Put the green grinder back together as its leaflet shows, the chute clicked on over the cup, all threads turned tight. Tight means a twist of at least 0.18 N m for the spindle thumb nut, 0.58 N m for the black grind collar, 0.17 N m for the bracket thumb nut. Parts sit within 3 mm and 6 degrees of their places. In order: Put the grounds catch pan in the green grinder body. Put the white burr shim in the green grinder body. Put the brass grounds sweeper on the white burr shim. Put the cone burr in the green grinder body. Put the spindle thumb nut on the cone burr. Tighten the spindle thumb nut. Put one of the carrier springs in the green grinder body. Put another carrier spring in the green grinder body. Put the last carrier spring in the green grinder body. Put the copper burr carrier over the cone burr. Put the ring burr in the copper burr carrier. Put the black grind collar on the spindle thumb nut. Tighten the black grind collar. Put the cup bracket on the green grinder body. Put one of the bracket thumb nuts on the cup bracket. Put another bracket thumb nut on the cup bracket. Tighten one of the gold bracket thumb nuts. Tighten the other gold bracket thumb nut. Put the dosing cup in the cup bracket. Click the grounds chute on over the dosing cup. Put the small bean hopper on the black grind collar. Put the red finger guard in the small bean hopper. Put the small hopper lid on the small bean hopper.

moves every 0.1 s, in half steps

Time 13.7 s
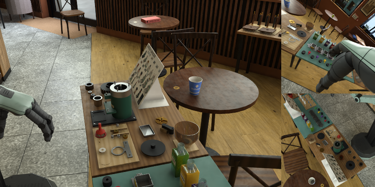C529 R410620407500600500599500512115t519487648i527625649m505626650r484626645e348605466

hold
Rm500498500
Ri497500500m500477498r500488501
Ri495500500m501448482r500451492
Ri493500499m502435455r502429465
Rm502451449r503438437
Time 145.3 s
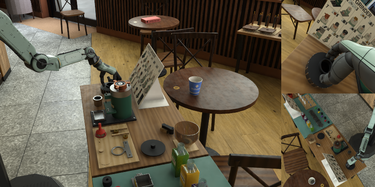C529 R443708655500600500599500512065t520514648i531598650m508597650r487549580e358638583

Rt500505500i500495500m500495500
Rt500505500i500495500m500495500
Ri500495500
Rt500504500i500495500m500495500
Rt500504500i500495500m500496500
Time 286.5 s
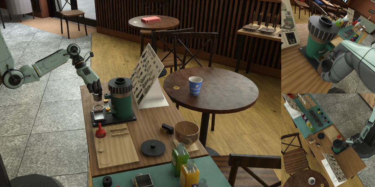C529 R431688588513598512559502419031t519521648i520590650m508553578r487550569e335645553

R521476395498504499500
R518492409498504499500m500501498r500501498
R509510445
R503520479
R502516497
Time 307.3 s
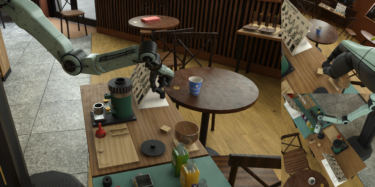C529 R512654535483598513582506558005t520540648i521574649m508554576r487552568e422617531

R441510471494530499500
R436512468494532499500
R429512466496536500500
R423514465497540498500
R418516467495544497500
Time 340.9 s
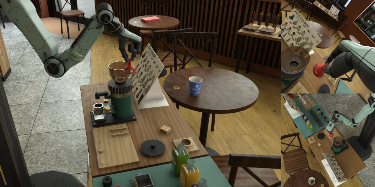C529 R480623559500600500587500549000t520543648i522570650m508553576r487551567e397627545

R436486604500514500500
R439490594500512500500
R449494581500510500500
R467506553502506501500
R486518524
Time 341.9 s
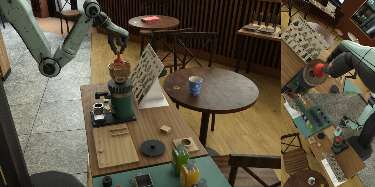C529 R466624580500600500591500541000t520543648i522570650m508553576r487551567e385631556

R500540500
R499552497501500498500
R499558497t503516495m500501500r499501500
R500558500502500497500
R500554500
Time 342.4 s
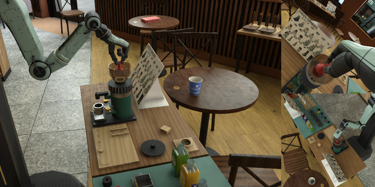C529 R466639580501600501591499541000t520543648i522570650m508554576r486552567e374634554

R500542500
R500530500
R500520500
R500516500
R500508500
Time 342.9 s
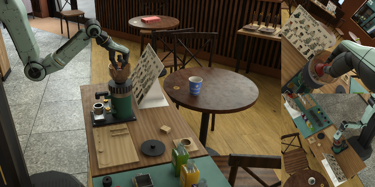C529 R466646580501600501591498541000t520543648i522570650m508554576r486552567e368635554

hold
hold
R500500500t501508497i501492497
Rt500499500i500499500
Ri500501500
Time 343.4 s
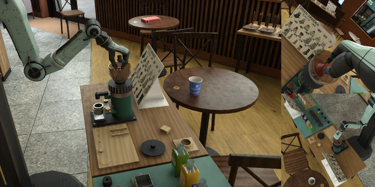C529 R466646580501600501591498541002t520541648i522571650m508554576r486552567e368635554

hold
Rt501500500i500501500
Rt500499500i500501500
Rt500495500i499505500m500500501r500500501
Rt500490500i499510499m500501504r500498505
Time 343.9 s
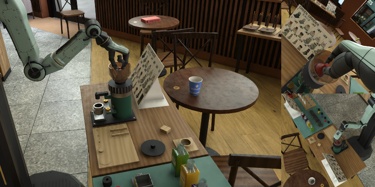C529 R466646580501600501591498541007t520538649i521574650m508554576r486552568e368635554

Rt499489500i498511500m500498508r500499506
Rm500496507r501499506
Rm500499507r501499506
Rt500499500m500502504r500499506
Rm500502504r500498505
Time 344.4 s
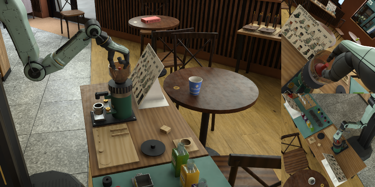C529 R466646580501600501591498541021t519529649i520584650m508553586r486549578e368635554

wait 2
Rm500499502
hold
R500498500
R500486500
R500468500
R508452486500502500500
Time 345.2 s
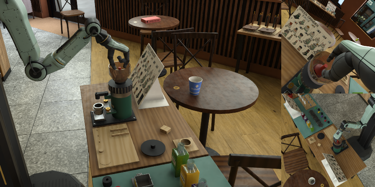C529 R466643580502600501591498541020t519529649i520584650m508552589r487548579e370635554

R522442462500508500500
R538462434499512502500
R550504413499516502500
R556536403499518502500
R553550404499518502500
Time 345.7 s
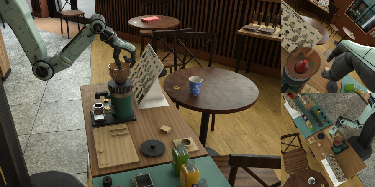C529 R477639561501600501595499530020t519529649i520584650m508552589r487548579e380633551

R551560407500518500500
R551566411498516499500
R549574415497516498500
R547580418497516498500
R543586421498516499500
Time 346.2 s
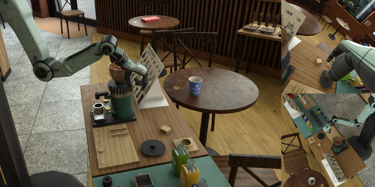C529 R491657537500600501599500515020t519529649i520584650m508552589r487548579e384632545

R541588424498514499500
R538592430497514498500
R537596436498514496500
R534596441498512496500
R533592443497510498500
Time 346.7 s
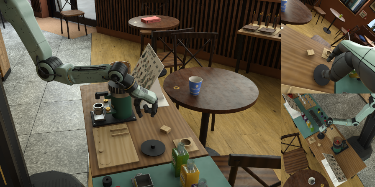C529 R501682518499600501600500502020t519529649i520584650m508552589r487548579e390629539

R531586446497510498500
R528580451497510498500
R523570460499508497500
R514552476499506497500
R505536491
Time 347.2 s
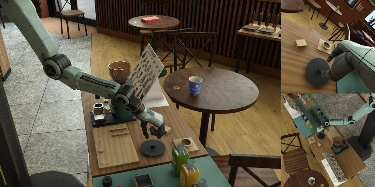C529 R508702505499600501600501495020t519529649i520584650m508552589r487548579e401623533

R499518502
hold
hold
hold
R500516500
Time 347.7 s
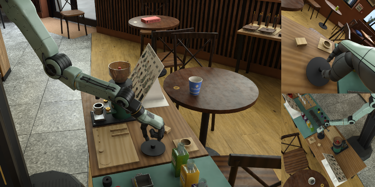C529 R508705506500600500600500494020t519529649i520584650m508552589r487548579e401623533

R500532500
R500540500
R500538500498500499500
R500528500
R500516500
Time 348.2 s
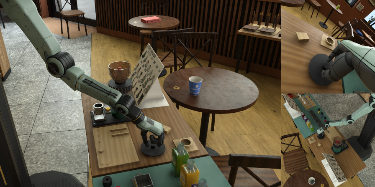C529 R508714505500600500600500494020t519529649i520584650m508552589r487548579e405620532

R498508499
hold
hold
hold
Rt500501500i500497500
Rt500505500i500494500
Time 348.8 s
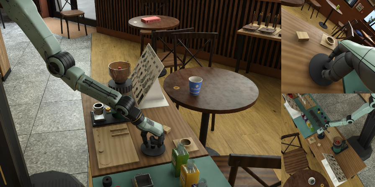C529 R508714505501600500600499494019t519529649i520584650m508552589r487548579e405620531

hold
Ri501493500
Rt500504500i501493500
Rt500504500i501493500
Rt500499500i501492499
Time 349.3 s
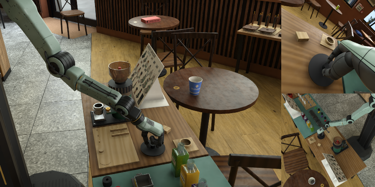C529 R508714505501600500600499494010t519534649i521575651m508552589r487548579e405620531

Ri501492500
R499504502i501493500
Rt501507499i501495499
Rt501516497i502488495m500500497r500501497
Rt502525493i503481491m500499496r500500496
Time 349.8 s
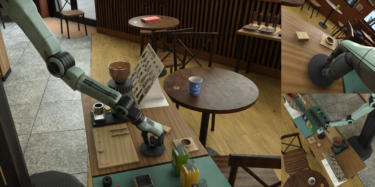C529 R508714505501600500600499494007t519534649i521570650m508552588r487549578e405620531

R497502501t502524493i504479491
R499492502t502524493i504477491m500500496r500500497
R502476501m500500496r500500497
R501450503t502517495i502483494m500500496r500500497
R497426505t502512497i502488496m500500496r500501497
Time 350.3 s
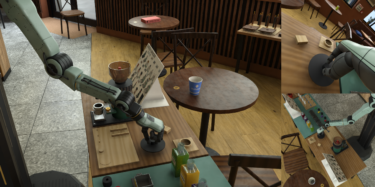C529 R508707506501600499600499494006t519536649i521570650m508552582r487548573e402622533

R492414509t502514496i502486495m500500496r500501497
R491408516t502517495i503483494m500500496r500501497
R488406521501498503500t502520494i503480492m500501497r500501497
R483402530t503523493i504478491
R478400538502498501500t503524493i504477491m500501498r500501498
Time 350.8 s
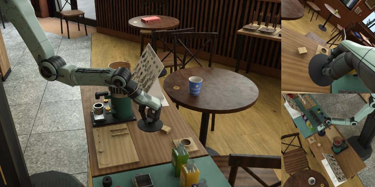C529 R504681512501600499600499495006t519536649i521570650m508553577r486550569e394627537

R472398549502496501500m500501498r500502498
R468394556
R467392562499496502500
R465396565501496503500
R464400571501496503500
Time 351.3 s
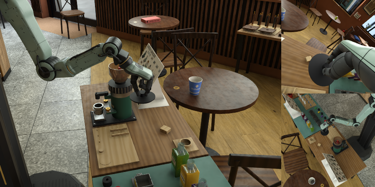C529 R495652528501600499600499498007t519536649i521570650m508554575r486552567e388630543

R459408576501496503500
R452418583502496501500
R448430590502494501500
R445444600501494503500
R442458605501494503500
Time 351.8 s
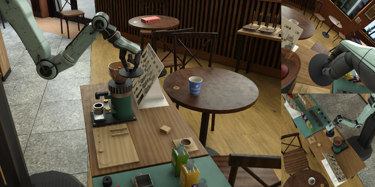C529 R482633552502600499600498502007t519536649i521570650m508554575r486552567e386631550

R440474609501494503500
R440488609501494503500
R442500601502494501500
R450508587
R469518554
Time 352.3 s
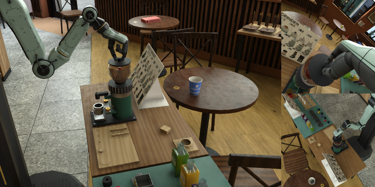C529 R467632578502600499600498506007t519536649i521570650m508554575r486552567e376634557

R489524524501498503500
R499518506
hold
hold
hold
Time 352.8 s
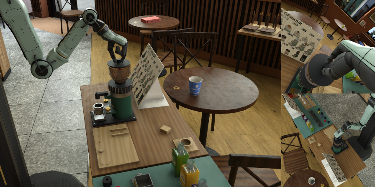C529 R466635580501600499600499507007t519536649i521570650m508554575r486552567e374634557

Rt503517495i503484494
Rt502511497i502490497
R501502498503500499500
R504506498504500500500i501489496
R504512498
